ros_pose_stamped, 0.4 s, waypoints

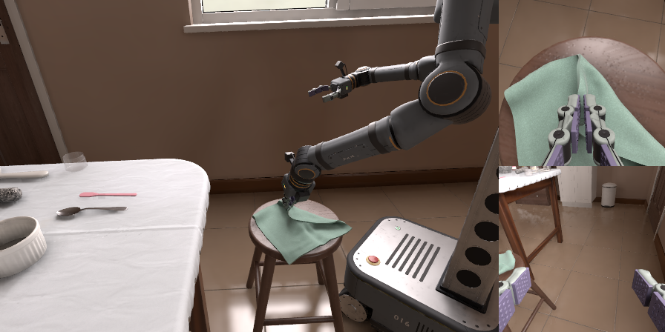R 548 -95 718, 46 85 -26, 87 -48 -5, 106. L 358 333 514, 44 -27 -86, -52 -85 0, 4. Camera -100 970 1054, 62 -63 -46, -73 -68 -4
right_pose: {position: {x: 0.5480, y: -0.0948, z: 0.7183}, orientation: {x: -0.693, y: -0.390, z: -0.512, w: 0.325}}
right_gripper: {position: 0.1059}
left_pose: {position: {x: 0.3584, y: 0.3326, z: 0.5137}, orientation: {x: 0.928, y: -0.262, z: 0.257, w: 0.071}}
left_gripper: {position: 0.0038}

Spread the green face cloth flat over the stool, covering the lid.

right_pose: {position: {x: 0.5478, y: -0.0951, z: 0.7183}, orientation: {x: -0.692, y: -0.390, z: -0.513, w: 0.326}}
left_pose: {position: {x: 0.3737, y: 0.2641, z: 0.5155}, orientation: {x: 0.928, y: -0.261, z: 0.257, w: 0.072}}
left_gripper: {position: 0.0062}
